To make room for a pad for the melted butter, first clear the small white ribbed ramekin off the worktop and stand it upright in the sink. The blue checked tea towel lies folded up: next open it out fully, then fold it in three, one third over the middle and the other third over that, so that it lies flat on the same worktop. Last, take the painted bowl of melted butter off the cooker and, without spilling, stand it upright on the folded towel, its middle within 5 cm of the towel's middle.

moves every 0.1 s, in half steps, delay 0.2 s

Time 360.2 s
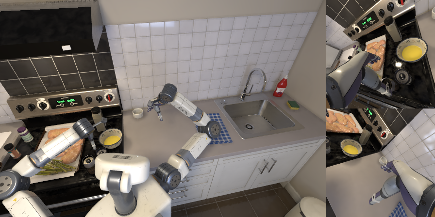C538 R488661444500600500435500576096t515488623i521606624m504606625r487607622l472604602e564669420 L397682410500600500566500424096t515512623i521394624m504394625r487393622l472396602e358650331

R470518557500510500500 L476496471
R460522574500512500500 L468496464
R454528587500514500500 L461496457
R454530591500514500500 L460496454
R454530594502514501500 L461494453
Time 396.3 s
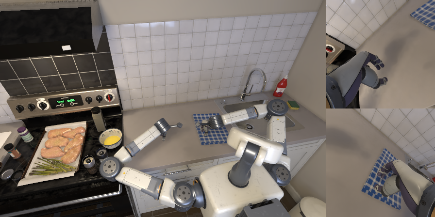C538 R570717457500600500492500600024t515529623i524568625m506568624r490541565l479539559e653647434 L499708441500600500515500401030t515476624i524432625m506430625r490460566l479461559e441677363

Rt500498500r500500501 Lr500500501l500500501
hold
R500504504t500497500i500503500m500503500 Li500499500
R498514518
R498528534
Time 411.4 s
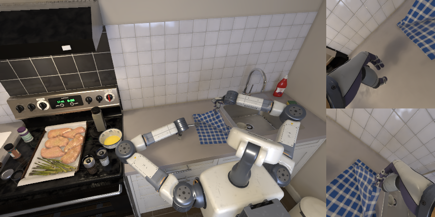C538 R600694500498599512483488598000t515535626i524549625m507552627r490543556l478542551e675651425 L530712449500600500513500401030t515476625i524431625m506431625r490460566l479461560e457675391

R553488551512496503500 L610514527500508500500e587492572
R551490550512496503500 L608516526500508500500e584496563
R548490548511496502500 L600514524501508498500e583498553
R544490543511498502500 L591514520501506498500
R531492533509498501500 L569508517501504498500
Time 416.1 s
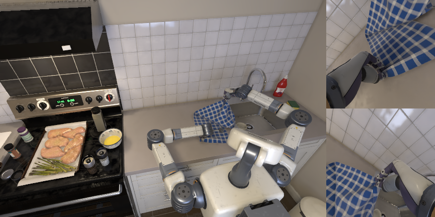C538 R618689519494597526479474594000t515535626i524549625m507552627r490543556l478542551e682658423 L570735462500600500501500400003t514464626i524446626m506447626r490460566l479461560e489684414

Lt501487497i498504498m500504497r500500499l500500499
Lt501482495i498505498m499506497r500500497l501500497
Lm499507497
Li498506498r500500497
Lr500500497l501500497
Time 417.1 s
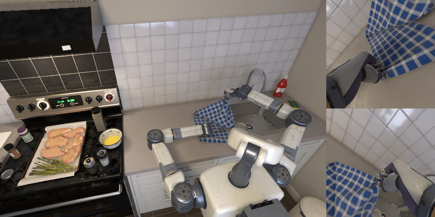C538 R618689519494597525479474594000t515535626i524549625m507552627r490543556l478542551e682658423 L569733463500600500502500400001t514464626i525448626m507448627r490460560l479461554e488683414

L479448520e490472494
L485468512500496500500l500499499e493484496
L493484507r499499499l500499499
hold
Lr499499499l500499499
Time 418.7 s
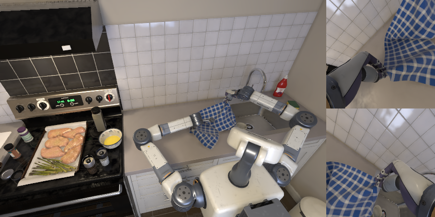C538 R618687510494596526479474594000t515535626i524549625m507552627r490543556l478542551e686657419 L548709459500600504505504400001t515464626i525448626m507447627r490457556l478459551e473672404

R498488457e515492479 L414444457
R495494462 L408452463504504500500
R488504474497500498500 L399472478504514500500
R478512489 L395494495503526499500
R470524507494498499500 L396524516500536500500e444540412
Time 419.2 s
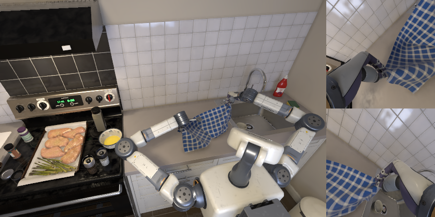C538 R618684499494597525479474594000t515535626i524549625m507552627r490543556l478542551e691656414 L523695449500600509499509400001t515463626i525448626m507447627r490457556l478459551e451670381

R467532524494500499500 L402544534500542500500
R466538533494500499500 L410560543500544500500
R465538537494500499500 L418564546500544500500
R465540537494500499500 L421566548502544501500
R465540537494500499500 L422568546502542501500
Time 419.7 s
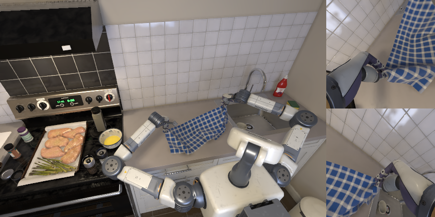C538 R609692504496598520478479595000t515535626i524549625m507552627r490543556l478542551e684655421 L499705456504600508465508407001t515463626i525448626m507447627r490457556l478459551e442681365

R468542537 L430570546499540502500
R473544537497500501500 L441570543497538505500
R476546535e465508526 L452570541495534509500
R480544532 L459566536493530507500
R485534524 L469554528493524507500
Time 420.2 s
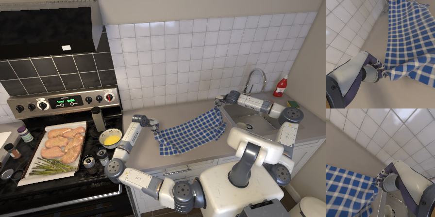C538 R602703513496599516478483596000t515535626i524549625m507552627r490543556l478542551e674658429 L483723467504600504436505423001t515463626i525448626m507447627r490457556l478459551e444689370

R490524517 L480538518496516507500
R495512509 L490518508
hold
L500500500500500500500
hold
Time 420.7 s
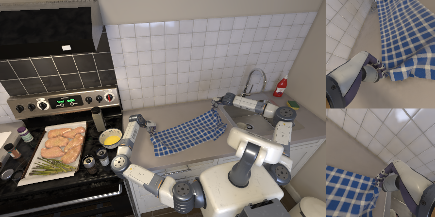C538 R599709517496599517478483596000t515535626i524549625m507552627r490543556l478542551e670659432 L478731471500600500427500431001t515464626i525448626m507447627r490457556l478459551e447692377

hold
hold
Lt501485495i498506498m499507496
Lt500495497i499497500m500498498r500502502l500501501
Lt500508499i500486501m500486499r500502506l501502505
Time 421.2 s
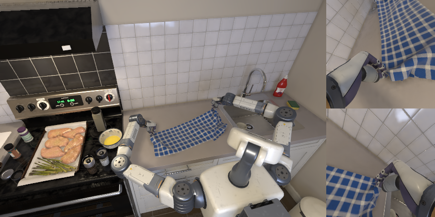C538 R599708517496598517478483596000t515535626i524549625m507552627r490543556l478542551e670659432 L478731471500600500427500431001t515464626i525448626m507447627r490457556l478459551e447692377

Lt500515499i500483501m500483499r500502509l501502508
Lt500517499i499483500m499482499
Lt500510499i499491498m500491499
Li499496499r500500502l500500502
hold
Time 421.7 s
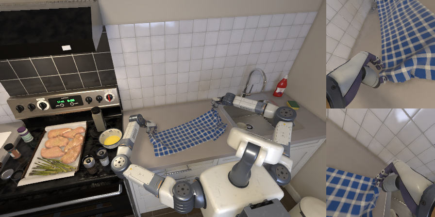C538 R599708517496598517478483596000t515535626i524549625m507552627r490543556l478542551e670659432 L478731471500600500427500431036t515478624i524429626m506427625r490460565l479461559e447692377

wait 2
R503498502 L498494499
R506496509 L497478498e498484496
R514492516 L496460500
R523488524 L499446502
R537488532 L512446507500504500500
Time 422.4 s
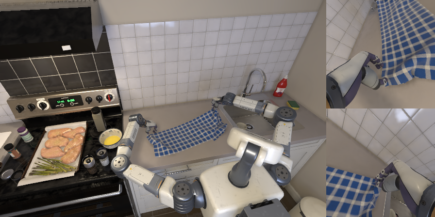C538 R600708518496598517478483596000t515535626i524549625m507552627r490543556l478542551e670659432 L477729471500600500427500431037t515479624i523428626m507427625r490460566l479461560e447690377

R550488540503500499500 L532452517500514500500
R562490545 L551466524500522500500
R570492547504500500500 L566478531500524500500
R571494548e508510498 L570486531500524500500
R567494543503500502500 L568488530500522500500e540488553
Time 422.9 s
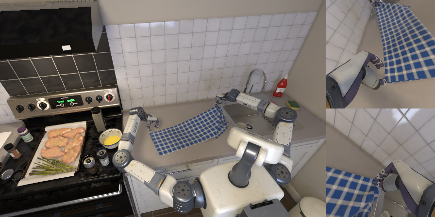C538 R611705528496598518478482596000t515535626i524549625m507552627r490543556l478542551e673662431 L484717475500600500421500439037t515479624i523428626m507427625r490460566l479461560e453686385

R556492539 L559488527500520500500e538486545
R543494529 L544490520500514500500
R528498519503500499500 L528496512500510500500
L513500506
R503498502
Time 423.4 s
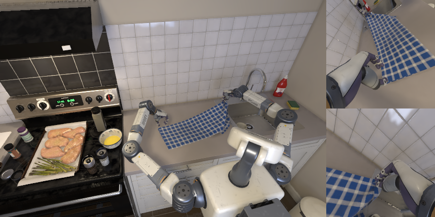C538 R626703537495598520478480595000t515535626i524549625m507552627r490543556l478542551e673664432 L499715481500600500412500453037t515479624i523428626m507427625r490460566l479461560e461684396

hold
hold
hold
hold
hold
hold
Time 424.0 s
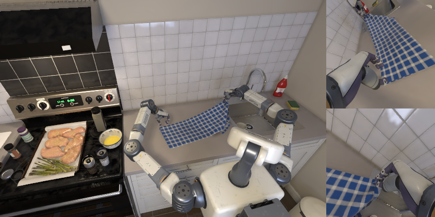C538 R627703538495598521478479595000t515535626i524549625m507552627r490543556l478542551e673664432 L500715482500600500411500455037t515479624i523428626m507427625r490460566l479461560e462684396

L499514513
L498528527499500502500
R500502500 L498540538
L496544545499498502500
L495548546
L495546546
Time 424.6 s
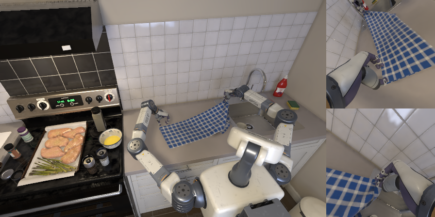C538 R627703538495598521478479595000t515535626i524549625m507552627r490543556l478542551e673664432 L499722488500600499411499454037t515479624i523428626m507427625r490460566l479461560e468686401

L498540538
L498530529501500503500
L500516516
L499504506
hold
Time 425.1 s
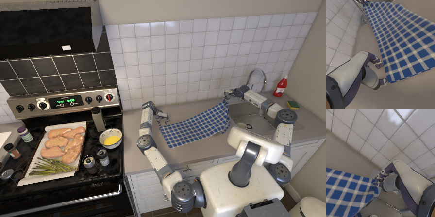C538 R627703538495598521478479595000t515535626i524549625m507552627r490543556l478542551e673664432 L498731497499600499411499454037t515479624i523428626m507427625r490460566l479461560e477688408

hold
hold
L500512500502500497500
L498524499502500492500
L497530498502500492500
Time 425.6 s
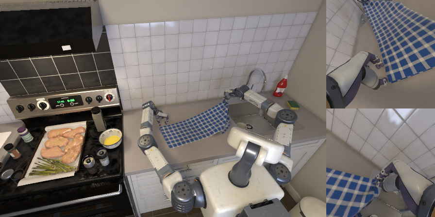C538 R626703538495598521478479595000t515535626i524549625m507552627r490543556l478542551e673664432 L498731497499600500411499454037t515479624i523428626m507427625r490460566l479461560e479688409

L497524501
L500514500
hold
hold
hold
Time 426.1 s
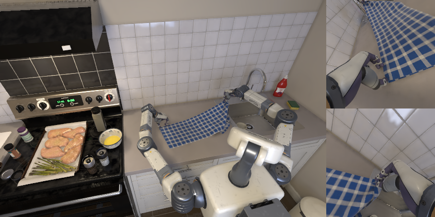C538 R627703538495598521478479595000t515535626i524549625m507552627r490543556l478542551e673664432 L498735497503600501411503454037t515479624i523428626m507427625r490460566l479461560e477692408

Lt500499501
hold
L499504502i501499499
L498504503
L499504506
L496504510t499500500
L494504513i499500501
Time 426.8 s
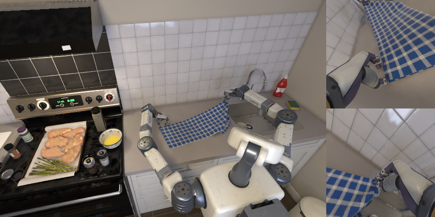C538 R627703538495598521478479595000t515535626i524549625m507552627r490543556l478542551e673664432 L498735497502600501411503454036t516478625i524427625m507427625r490460566l479461560e478692408

L495504516
hold
Lt499501499i500501500
Lt499501499
hold
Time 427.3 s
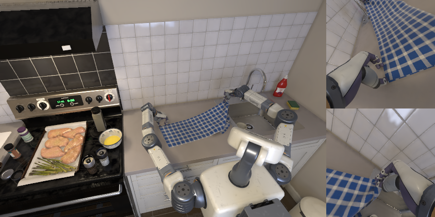C538 R627703538495598521478479595000t515535626i524549625m507552627r490543556l478542551e673664432 L497735500503600501411503454036t515478625i523427626m507427625r490460566l479461560e484690411

Lt499501500
L499502502i500501499
Lt500496500i500503500m500502500r500500499l500500499
L502502501t501492499i500505499m499504499r500500497l500500497
L503500502l501500497
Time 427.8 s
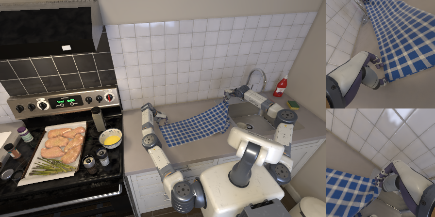C538 R627703538495598521478479595000t515535626i524549625m507552627r490543556l478542551e673664432 L497735500503600501411503454036t515479624i524428625m507427625r490460566l479461560e484690411

L505502503t501493499i500504499m500503499r500500497
L505500503i500503500m500502500r500500497l501499497
Lm500502500
L502500501t500498500i500502500m500502500r500500497
Lt500497500i499503500m500503500r500500497l500500498
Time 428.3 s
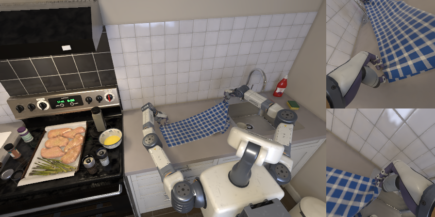C538 R627703538495598521478479595000t515535626i524549625m507552627r490543556l478542551e673664432 L498736500503600501411503454022t516469623i524434625m506432624r490460561l479460555e485690412

Ll500500498
Lt500497500i500503500m500502500r500499497l500500498
Lt499500500l500499499
Lt499501500r499498500
Lt499502501m500500501l500500501
Lt500503501r500500503l500500502
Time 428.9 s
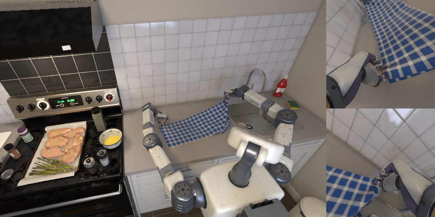C538 R627703538495598521478479595000t515535626i524549625m507552627r490543556l478542551e673664432 L498736500503600501411503454016t516467623i524437625m506436624r490458558l479459552e485690412

Li500500501r500501503l500501503
Lr500501503l500501503
Lt500501500
L502502501t500502500i500499500r500500502l501500502
L503502502t499501501m500501501r500501505l501501504
L505502503l501501503
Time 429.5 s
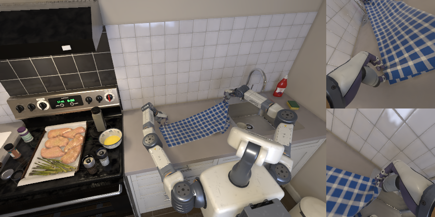C538 R627703538495598521478479595000t515535626i524549625m507552627r490543556l478542551e673664432 L498735500503600501411503454019t515470624i524437626m506435625r490459562l478460556e485690412

L505502503t500499500i500501500m500501500l500500502
L507502504t500493498i500505499m500503498r500500499l500499499
Lt501490497i499506499m500504498r500500497l501500497
Ll501500497
Lt500496499r500500497
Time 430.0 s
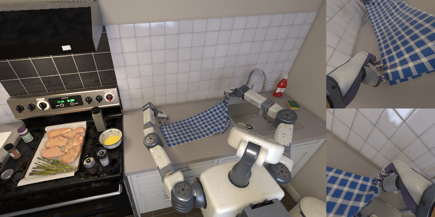C538 R627703538495598521478479595000t515535626i524549625m507552627r490543556l478542551e673664432 L500735501503600501411503454014t515467624i524440625m506438625r490460565l479461559e486690413

Lm500501500r500500497l500500498
Lt500499500i500501500m500501500l500500498
Li500502500r500500497l500500498
Ll500499498
Lt500501501i500501500r500499498
Lt500503501m500500501l500499499
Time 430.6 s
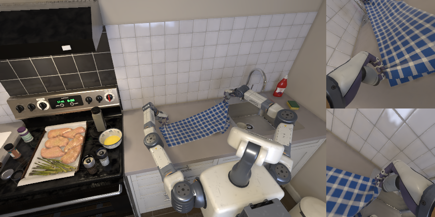C538 R627703538495598521478479595000t515535626i524549625m507552627r490543556l478542551e673664432 L500736501503600501411503454004t516461622i523443625m506441624r490460559l479460553e487690413

Li501499500r500499500l500499500
L500496500t500504501i501498500m500498501r500499501l500500501
L500492500t500506501i501494500m500496500r500500503l501502502
L501490494500506500500t499509501i500492500m500494500r500501503l500501506
L504492486500516500500i500493501m500495501r500500502l500501505
L505498480499522502500r500500502
L505502480499524502500m500498500r500500502
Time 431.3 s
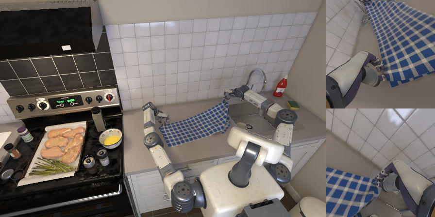C538 R626703538495598521478479595000t515535626i524549625m507552627r490543556l478542551e673664432 L500734501503600501411503455016t515468624i524438625m506437625r490460561l479461556e486689413

L504504486500516500500i500499500l501500501
L501506494500508500500r500500502
Lr500500502
hold
hold
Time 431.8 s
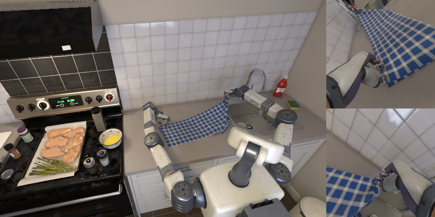C538 R627703538495598521478479595000t515535626i524549625m507552627r490543556l478542551e673664432 L500735497502600501405502469024t515472624i524434625m506433625r490460564l479461560e488689413

Lt500496500i500505500m500504500
hold
Lt500496500i500505500m500504500
Lt500496500i500505500m500504500
Li500505500m500504500
Lt500497500i500506500m500504500
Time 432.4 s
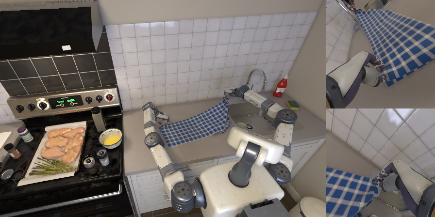C538 R626703538495598521478479595000t515535626i524549625m507552627r490543556l478542551e673664432 L500735497502600500405502469016t515469624i524439625m506437625r490460566l479461560e488689413

Lt500496500i500506500m500504500
Li500506500m500505500
Lt500496500i500506499m500505500
Lt500495500i500507499m500505500
Lt500495500i500506499m500505500
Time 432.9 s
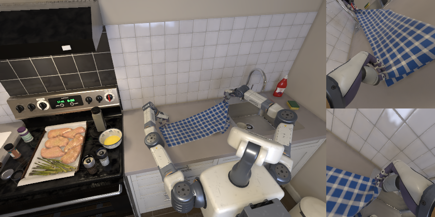C538 R627703538495598521478479595000t515535626i524549625m507552627r490543556l478542551e673664432 L501735497502600500405502469005t515464624i524446626m506444625r490460566l479461560e488689413

Lt500494500i499505499m500505500
Lt500493500m500506500
L500502500t501495499m500503499
Lt501490497i498506498m500505497r500500499l500500499
Lt502486495i497507497m499507496r500500497l500500497
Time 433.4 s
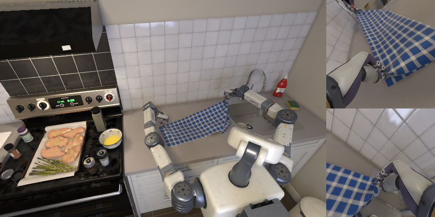C538 R627703538495598521478479595000t515535626i524549625m507552627r490543556l478542551e673664432 L501735497502600500405502469000t514462626i525450626m506448627r490460566l479461560e488689413

Ll501500497
Lr500500497
Lr500500497l501499497
hold
Lr500500497
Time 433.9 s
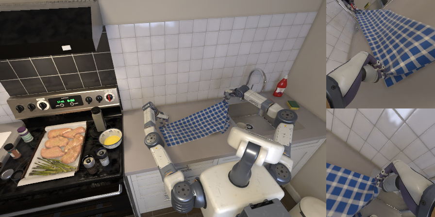C538 R627703538495598521478479595000t515535626i524549625m507552627r490543556l478542551e673664432 L501735497502600500405502469000t514462625i524450626m506448627r491460562l480461556e488689413

L500500500i498508497r499500497l500500498
R497492493 L499484497502498501500t502486495m500507496l500500498
R493482481 L498464492503494502500r500499498l500500498e447496472
R486468466 L495434481506488501500l500499498e420484458
R482458454 L495412469506486501500r500499499e419472453
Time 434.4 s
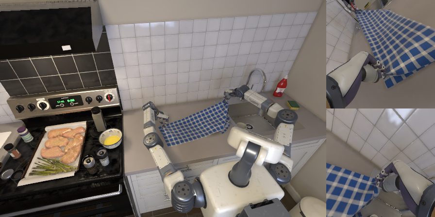C538 R626702536495598521478479595000t515535626i524549625m507552627r490543556l478542551e674663431 L501732497501600502406501467000t514462625i525451625m507448626r490460558l479460553e483689411

R480448445 L495396462509484501500r499499499
R479444438 L497392456508482502500r499499499l500499499
R480438434 L494394449509482501500
R481432427500496500500 L493396442509482501500r500498499e438462436
R482426421502492501500 L490402433510482499500e441464436
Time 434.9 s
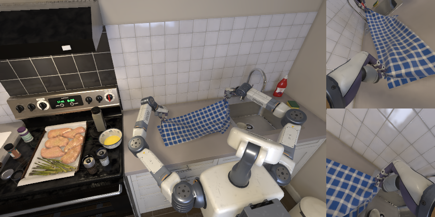C538 R621689523495598521478478595000t515535626i524549625m507552627r490543556l478542551e680658425 L499707487498600508411502454000t514462625i525451625m507448626r490458556l478459551e464681398

R485424418502492501500 L489410425510484499500e446468434
R485422418502492501500e525474464 L490412421510486499500e453474431
R485420418502492501500e519472465 L489416418510486499500e457474432
R486420416502492501500e518476467 L487416417508484498500e464474433
R487420414502492501500e516478470 L487416417508484498500e469474436
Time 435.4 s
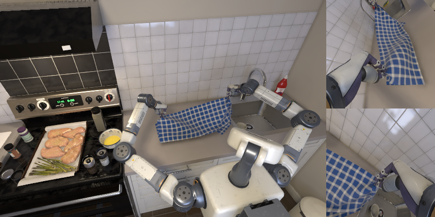C538 R617672504493597523473476593000t515535626i524549625m507552627r490543556l478542551e686653417 L497686471497599517418507443000t514462625i525451625m507448626r490457556l478458551e452674384

R487420417502492501500e512478472 L488414420510484499500
R489422418502492501500e508476472 L490414421510486499500
R488424420502494501500 L489412423510486499500
R490424421504496500500 L489410425508486498500
R491424422508498502500 L489406430508486498500
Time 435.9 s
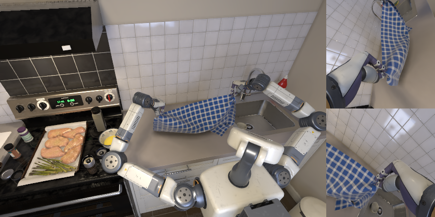C538 R614650481491596525467473590000t515535626i524549625m507552627r490543556l478542551e690646408 L493662449495596526427514433000t514462625i525451625m507448626r490457556l478458551e444667366

R493426423510498504500 L491406431508488498500
R495428424507500504500 L491404431510488499500e500464469
R495430424508500502500 L490404433511486497500e503460472
R494430426510500504500e495480485 L489404434511486497500e507460476
R494430426510498504500e491484492 L490404435511488497500e510460483
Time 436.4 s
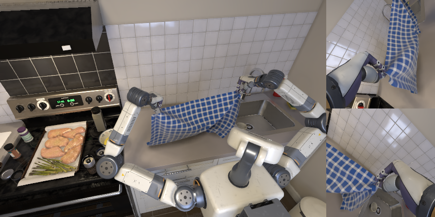C538 R612631462488594532467466588000t515535626i524549625m507552627r490543556l478542551e691641401 L491638431493594534436522426000t514462625i525451625m507448626r490457556l478458551e443659357

R495432431507500504500e487482499 L491408438510488499500e514458485
R495438436508500502500e487476494 L492416444508488498500e515458488
R496452449506500501500 L495436455505492499500
R497464463 L496454467505494499500
R499482483502500501500 L496476484
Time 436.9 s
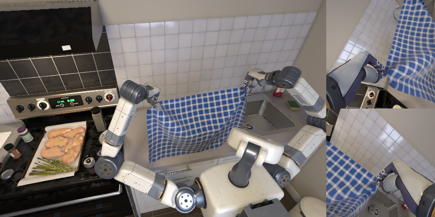C538 R611615445485591539467458585000t515535626i524549625m507552627r490543556l478542551e689636399 L488616416491591540444529422000t514462625i525451625m507448626r490457556l478458551e446649354

hold
hold
hold
R501500498
hold
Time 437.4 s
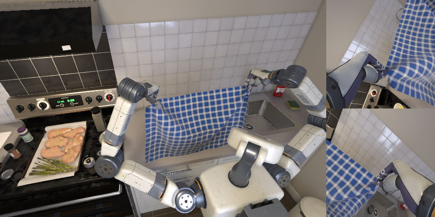C538 R610613443485590540468457584000t515535626i524549625m507552627r490543556l478542551e688635399 L488613415491591541446530422000t514462625i525451625m507448626r490457556l478458551e447648353

hold
hold
R500500500
hold
hold
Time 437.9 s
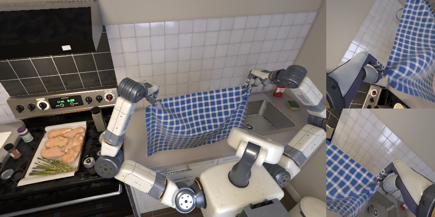C538 R610613443485591540468457584000t515535626i524549625m507552627r490543556l478542551e688635399 L488613415491591541445530422000t514462625i525451625m507448626r490457556l478458551e447648353

hold
hold
hold
hold
hold
